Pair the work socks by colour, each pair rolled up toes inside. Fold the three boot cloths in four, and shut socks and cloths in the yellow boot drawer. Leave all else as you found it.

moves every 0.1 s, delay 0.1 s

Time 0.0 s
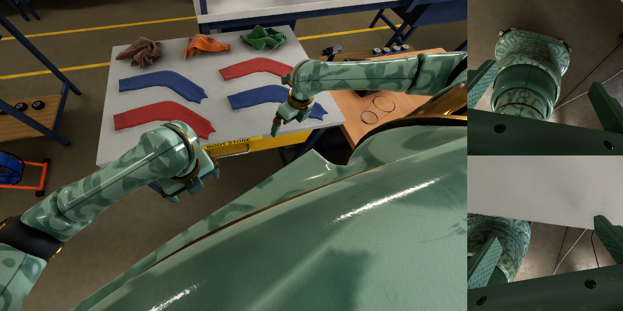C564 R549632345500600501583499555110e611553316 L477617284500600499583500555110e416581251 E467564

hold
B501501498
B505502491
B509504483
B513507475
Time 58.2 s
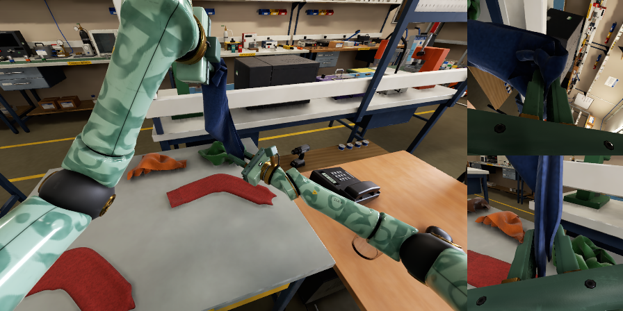C538 R500589371423498563560467573019e594588286 L487522366514543589507409542006e439555296 E494538

hold
R500499499500500500495
hold
R500499499501500500497
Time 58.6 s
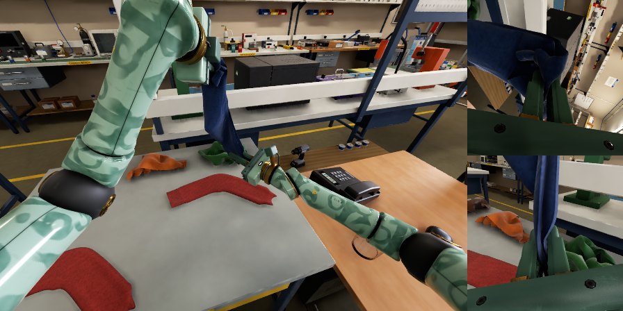C538 R500589371423498563560468573007e594588286 L487522366514543589507409542006e439555296 E494538

hold
R500500500500500500500
hold
hold
R500499499
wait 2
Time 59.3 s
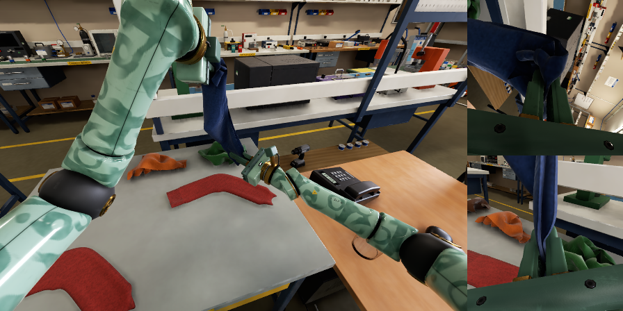C538 R500589371423498563560467573004e594588286 L487522366514543589507409542006e439555296 E494538

hold
R500499499489500509500 L502500496500502499500
R500499499478499518500 L505501493500504499500
R500499499475499521500 L506501492500505500500
R500500500475499521500 L506501492500506500500
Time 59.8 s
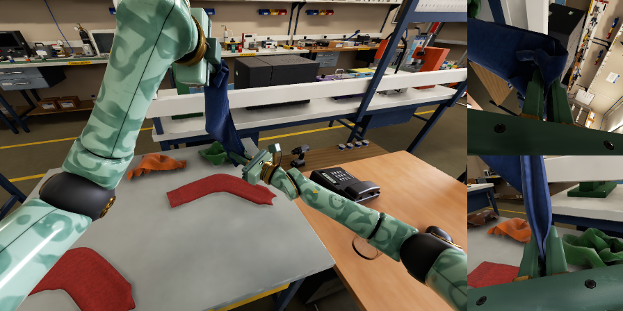C538 R500589371423498563563500577004e595588286 L489523364519542589508409542006e439557296 E494538

R499500500474499521500 L506501491500506500500
R499499500475499521500 L505501491501506500500
R500499499475500521500 L506501491500506500500
R500500499475500521500 L506501492500505500500
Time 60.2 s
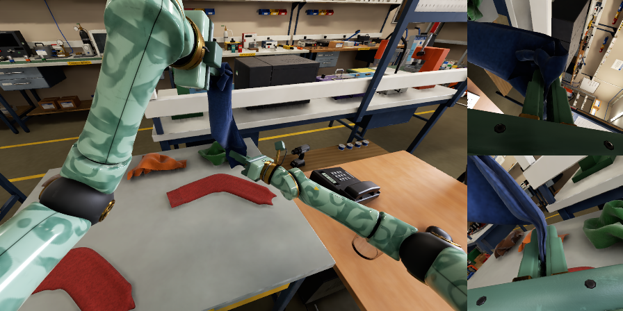C538 R499589371423497563556543571004e594588286 L491524361526542587512409540006e438558296 E494538

R500499499475499521500 L506501492500505500500
R500499499475499521500 L506501491500506500500
R500499499475499520500 L506501491500506499500
R500499499475499520500 L506501491500506499500
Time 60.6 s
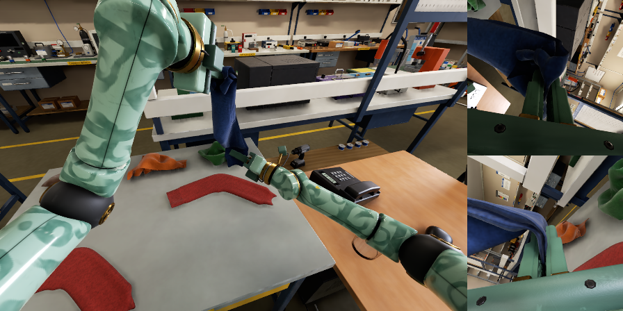C538 R499589371423497563532585543004e594589286 L494524357534542584515409539006e438560295 E494538

R500500500474499521500 L506501491500506500500
R500500500475499521500 L506501491500506500500
R500499499475500521500 L506501492500505500500
R500500499475500521500e499503498 L506501491500505500500
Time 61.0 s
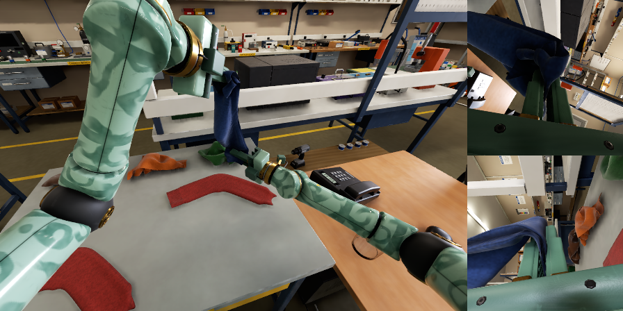C538 R499589371423498563502600506004e594589285 L497525354541542581519409538006e437562295 E494538

R500500500475499521500 L506501491500506500500
R501499500476499519500e495507496 L505501492500506500500
R501500500485500511500 L503500495
R500500499495500504500 L501499497
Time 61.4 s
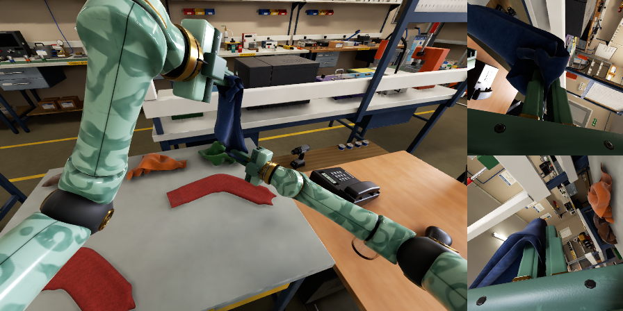C538 R500589371423498563476594474004e592592284 L499526351547542578522409536006e437563294 E494538

hold
hold
hold
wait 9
R500499499488500510500e493510495 L499502498501501499500
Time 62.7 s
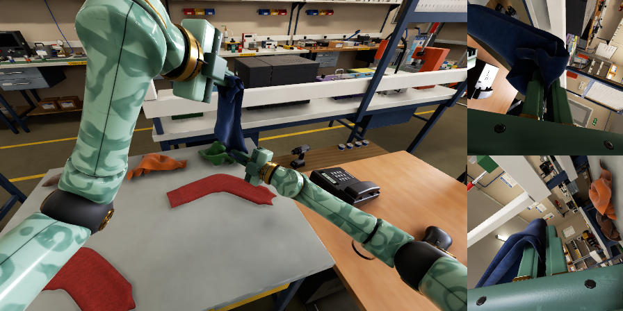C538 R500589371423498563476593474004e592592284 L499526351547542578522409536006e437563294 E494538

R500499499477499519500 L498506498
R499501500473499522500e489512492 L497508498500501500500
R499500500472499523500 L498508498
R500499499472500523500 L498508497500501500500
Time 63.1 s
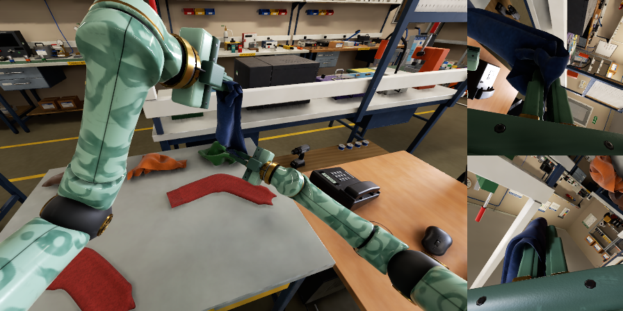C538 R499589371422498563451565442004e588597281 L498530350548542577522409536006e435567293 E494538

R500500500472500523500 L498508497
R500500500473499523500 L497509498500501500500
R500500499473499523500 L497508498
R500499499472499522500 L497508498500501500500
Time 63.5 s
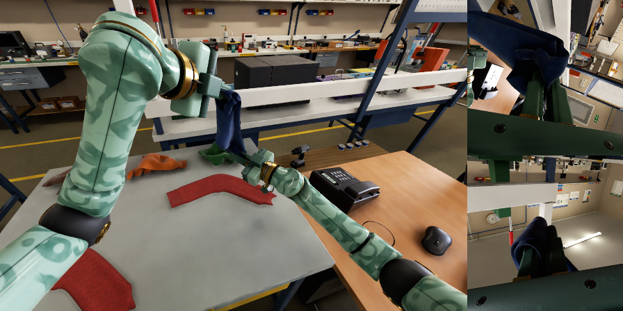C538 R500590371422497563437516424004e585600278 L497533349549542577523409535006e433570291 E494538

R500499500473499522500 L498508498
R500499500472500523500 L498508498500501500500
R500500500472500523500 L497508498
R500500499473499522500 L497508498500501499500
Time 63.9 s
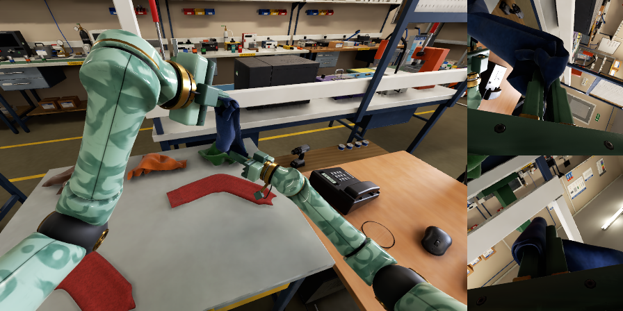C538 R500590371423498563442463427004e581603276 L496537349549542576523409535006e432574290 E494538

R500499500473499522500 L497508498500501499500
R500499500472499523500 L498508498500501500500
R500499500472499523500 L498508497
R500499499473500522500 L498508497500501500500
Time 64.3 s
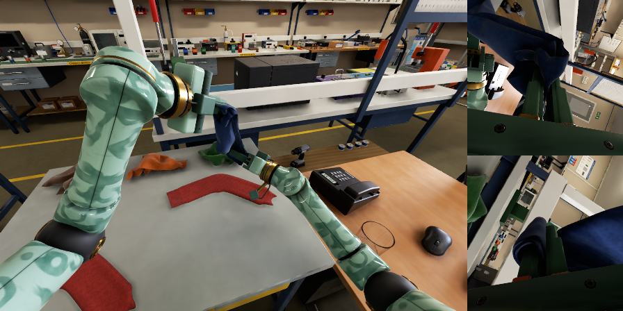C538 R500590371422497563460425448004e578605275 L495541348551542575523409535006e430576288 E494538

R500499499474500521500 L497507498
R500500500484500513500 L498504499
hold
R500499500499500501500
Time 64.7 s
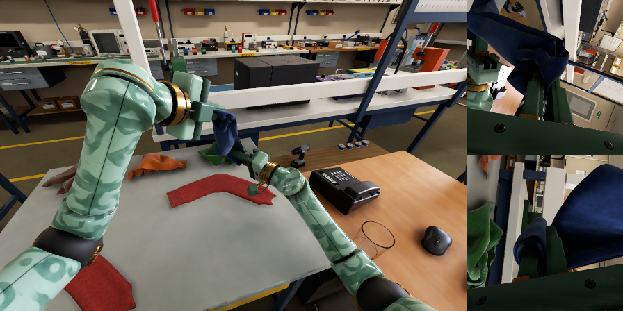C538 R500590371423498564481406473004e574607273 L494543348551542575523409535006e429579287 E494538

hold
hold
L497504495
L493509491
L490514487
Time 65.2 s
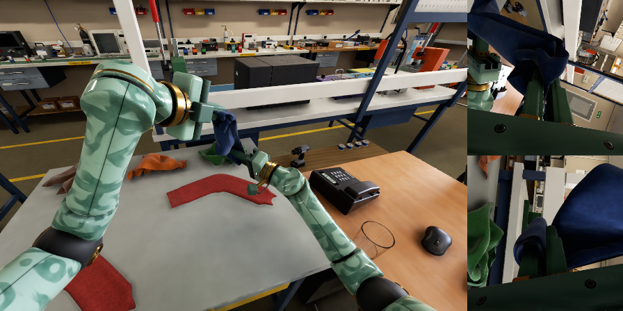C538 R500590371423498563481406473004e574607273 L493545347551542575523409535006e428581285 E494538

L489519485500501500500
L489522486
L490523487
L492525489
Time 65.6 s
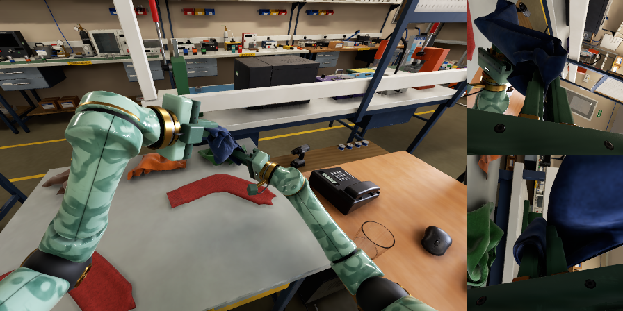C538 R500590371423498563481406473004e574607273 L489552341552542575523409534006e423587280 E494538

L495526491
L496527493
L497528494
L498528495500500501500
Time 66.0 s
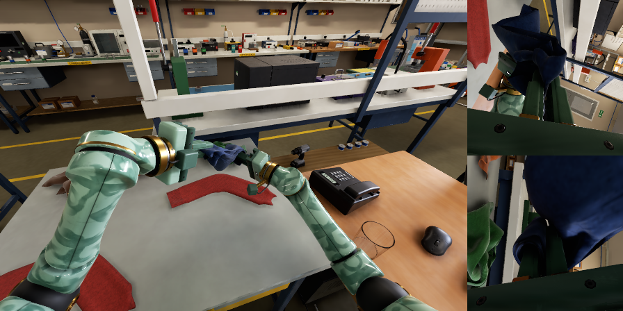C538 R500590371423498563481406473004e574607273 L486564338552542575523409535006e420596271 E494538

L498526497
L499521498
L500515498
L500508499
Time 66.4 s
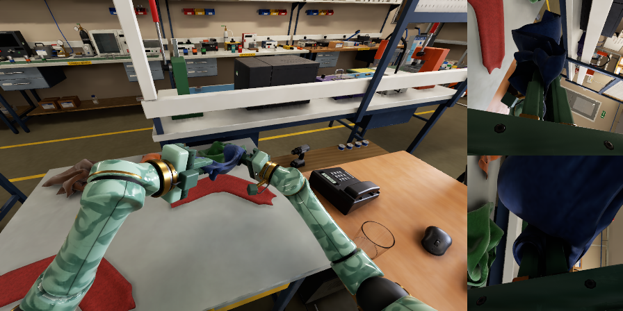C538 R500590371423498563481406473004e574607273 L486575336551542575524409535006e418603261 E494538

hold
hold
hold
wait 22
Re510496504
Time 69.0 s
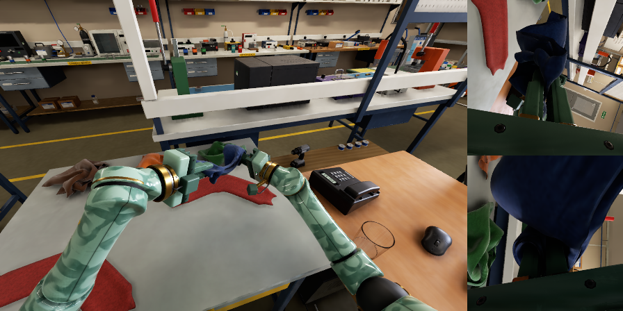C538 R500590371423498563481406473004e574607273 L486577336551542575524409535006e418603261 E494538

Re523489510
R500500499e528484513
Re528480515
Re526478515
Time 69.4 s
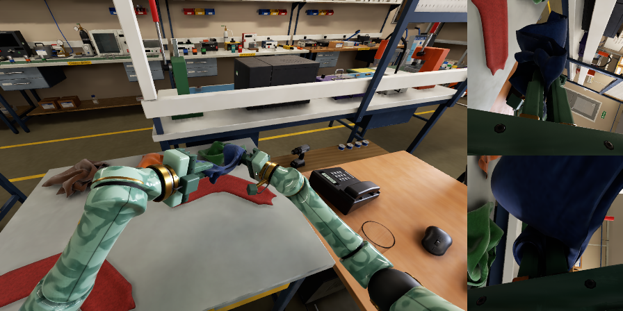C538 R499589371423497564481406473004e584601278 L486577336551542575524409535006e418603261 E494538

R501500499e523477515
Re521476515
Re517478514
hold
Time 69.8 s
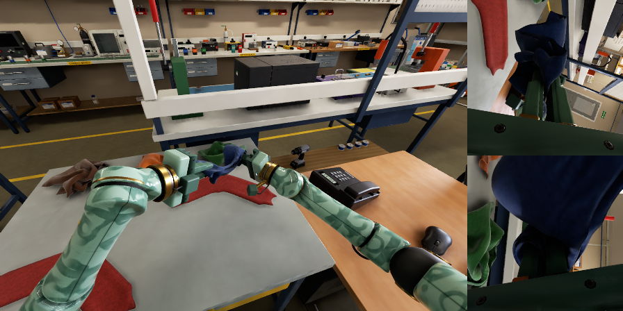C538 R500589371423497564481406473004e591593283 L486577336551542575524409535006e418603261 E494538

R500500499
hold
R500499500
hold
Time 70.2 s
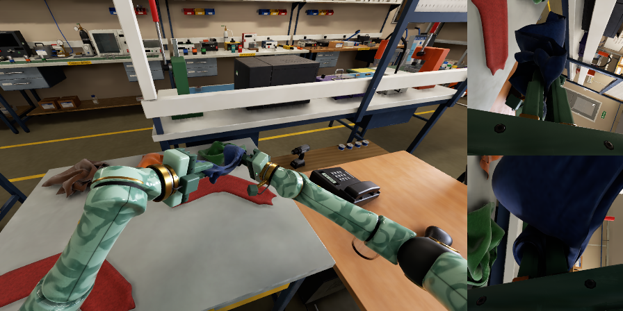C538 R500589371423497563481406473004e594590285 L486576336551542575524409535006e418603261 E494538

hold
hold
hold
R500499499499500500500
R500499499498500501500e501499501
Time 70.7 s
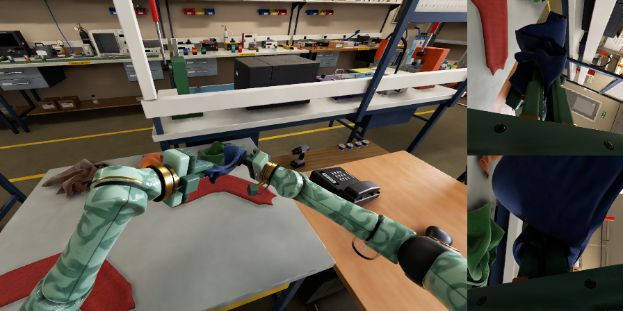C538 R500589371423498563481405473004e593590285 L486576336551542575524409535006e418603261 E494538

R499499499496499504500e501498501
R499498499490499509500
R499499499484499514500
R500498499481499516500
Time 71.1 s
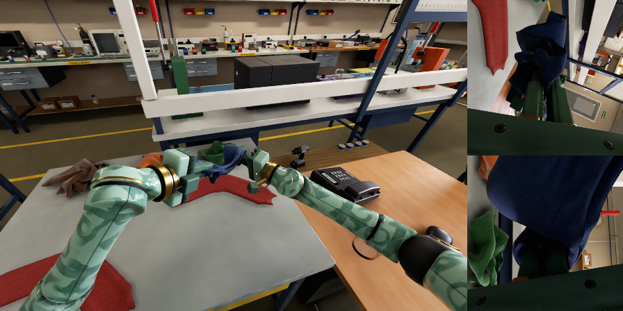C538 R499589371422497563494401487004e594589285 L486576336551542575524409535006e418603261 E494538

R500499498479499518500
R500498499475499521500
R500498499473499523500
R500498500471499524500
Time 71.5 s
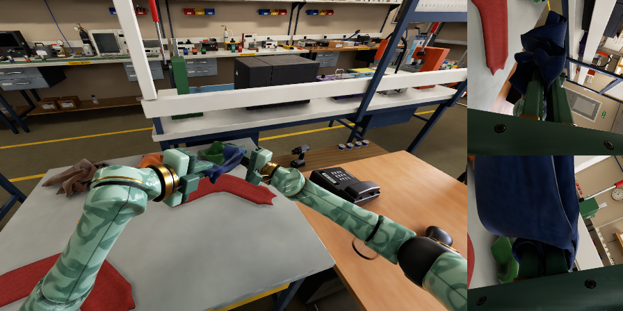C538 R499589371422496563519404518004e594590285 L486576336551542575524409535006e418603261 E494538

R500499500470499525500
R500499500471499524500
R500500499472499522500
R501500500474499520500
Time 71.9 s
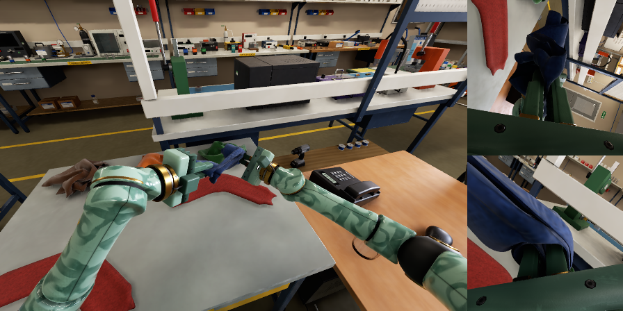C538 R499588371423496563552439560004e594589286 L486576336551542575524409535006e418603261 E494538

R501500500478499517500
R501500500482499514500
R500500500485499512500
R500500500489499509500
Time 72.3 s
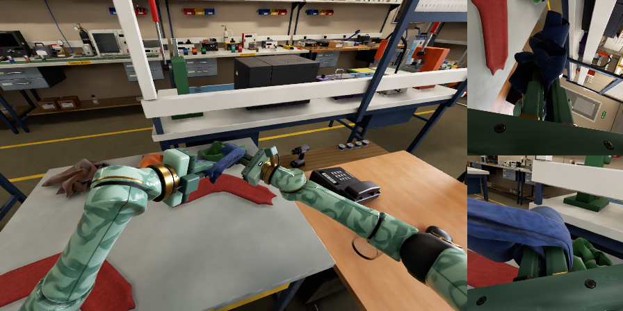C538 R500589371423497563561469573004e595588286 L486576336551542575524409535006e418603261 E494538

R500500500493500506500
R500500500496500503500
R500499499
hold
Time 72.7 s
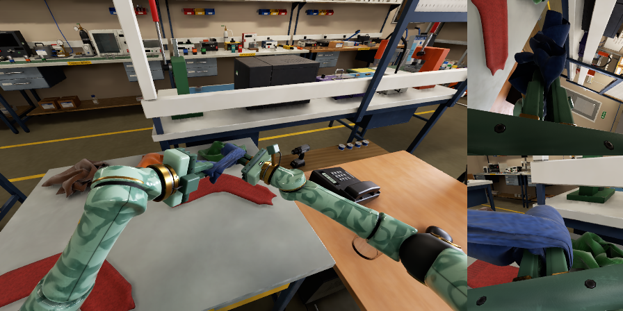C538 R499589371423497563563481576004e594588286 L486576336551542575524409535006e418603261 E494538

hold
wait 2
R500500500484499513500 L501503503
R500500500469499526500 L503506506499501500500
R500499500463499530500 L504508507
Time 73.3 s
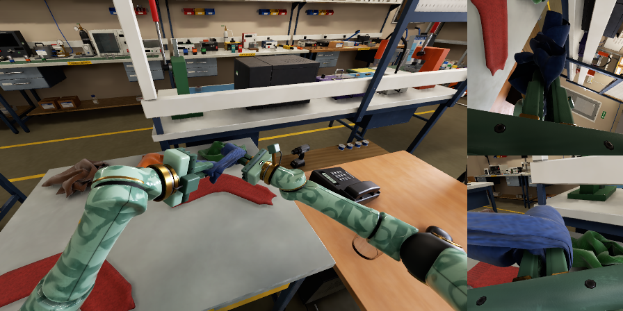C538 R499589371422497563563492577004e595588286 L486577337551542575524409535006e418603261 E494538

R500499500463498530500 L503507507499501501500
R501499499463498531500 L503507507
R501499499463499530500 L503508508499501501500
R500499500463499530500 L504508508
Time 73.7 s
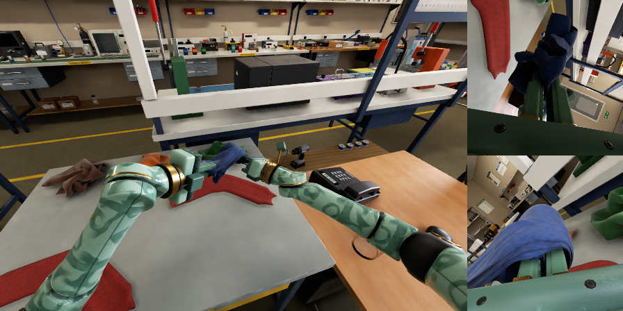C538 R500589371422497563545567558004e595588286 L488581341552544573526410536006e420603262 E494538

R500499500463499530500 L504507507499501500500
R500499500463499531500 L503508507499502500500
R500499499464499530500 L503508507499502501500
R500500499463498530500 L503508507
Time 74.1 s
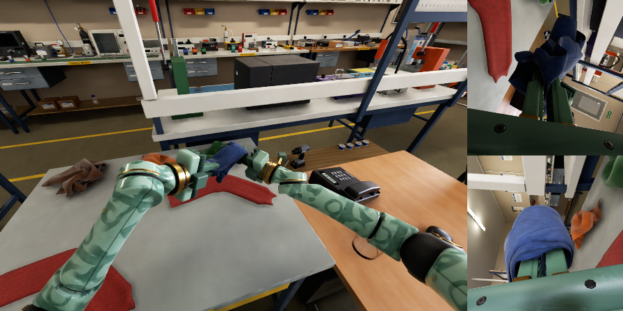C538 R499589371423497563504599510004e594588286 L489585344553545571527411537006e421602263 E494538

R500499500466498529500 L503507506499501501500
R501499501479499518500 L502505504
R501499500492500506500
hold
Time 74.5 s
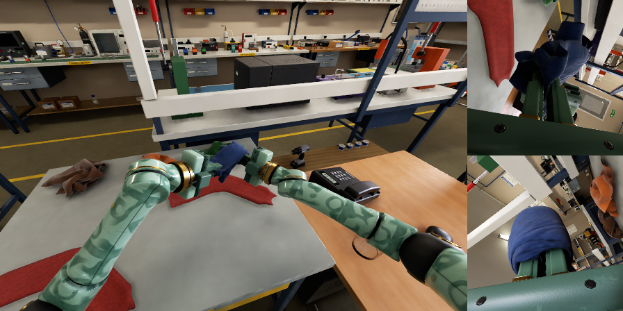C538 R499589371422497563472591470004e595588286 L491587347554547570528412537006e422602264 E494538

hold
R500499500488500510500 L501502502
R500499500475499521500 L503504505500501500500
R501499500470499525500 L504505507
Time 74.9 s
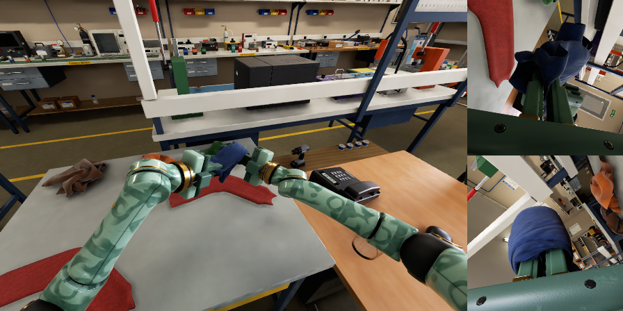C538 R499589371423497563463583458004e594588286 L491588348554547570528412537006e422602264 E494538

R501499501469499525500 L504506507500501500500
R500499500469499526500 L504506506500502501500
R501498500470499526500 L504506506
R501498500470499525500 L504506507499501500500
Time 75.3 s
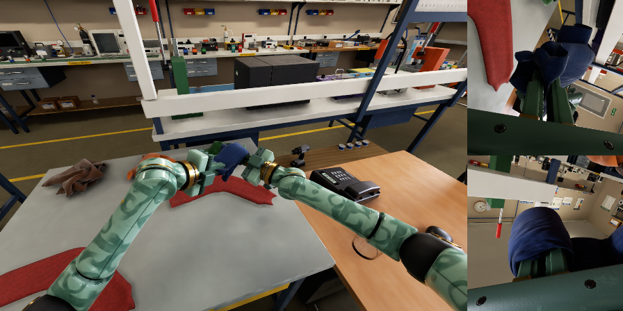C538 R499589371422497563442543431004e594588286 L493590351555546569529411536006e423602265 E494538

R501498501471499524500 L504505506499501500500
R501498500482500515500 L502503503
R501498500494500505500
hold
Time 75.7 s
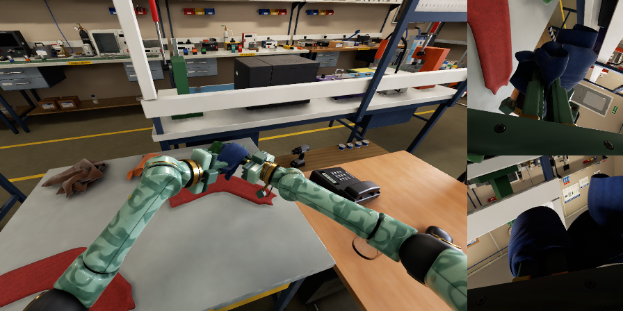C538 R499589371423497563437493423004e594589285 L495592354556547569529412536006e425601267 E494538

hold
hold
hold
L499502498500500501509
hold
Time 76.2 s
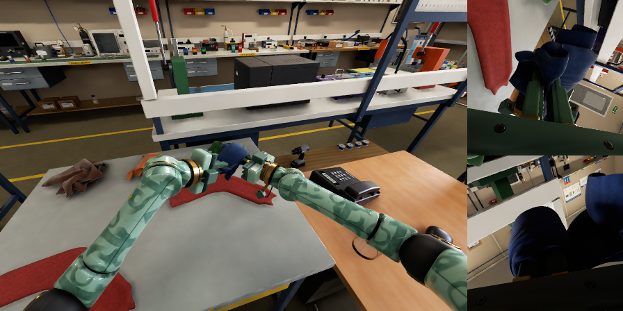C538 R499589371422497563437493422004e594589286 L495592354556547569529411536007e425601267 E494538

L499501499499500501509
hold
L499501499500500500509
hold
